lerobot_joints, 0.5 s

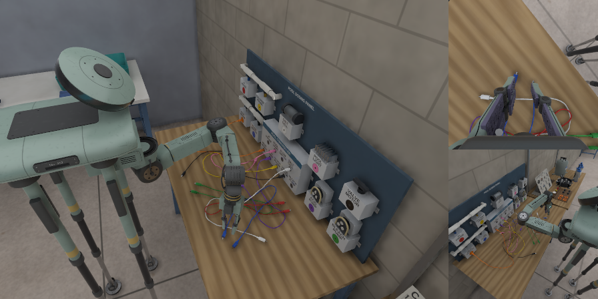R joints -16 97 77 121 -107 -88 25, 481 -317 121, -12 -13 -98, -74 67 0, 30. Torso joints 619. Base. Camera 216 -949 1072, 28 72 -63, 93 -36 0
{"j1.pos": -16.2, "j2.pos": 97.0, "j3.pos": 77.0, "j4.pos": 121.1, "j5.pos": -107.0, "j6.pos": -88.3, "j7.pos": 25.2, "grip.pos": 25, "t1.pos": 619.3, "forward.pos": 0.0, "left.pos": 0.0, "turn_left.pos": 0.0}

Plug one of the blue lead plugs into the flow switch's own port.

{"j1.pos": -16.1, "j2.pos": 97.1, "j3.pos": 77.0, "j4.pos": 121.0, "j5.pos": -107.0, "j6.pos": -88.3, "j7.pos": 25.1, "grip.pos": 25, "t1.pos": 619.3, "forward.pos": -0.9, "left.pos": 39.5, "turn_left.pos": 0.0}
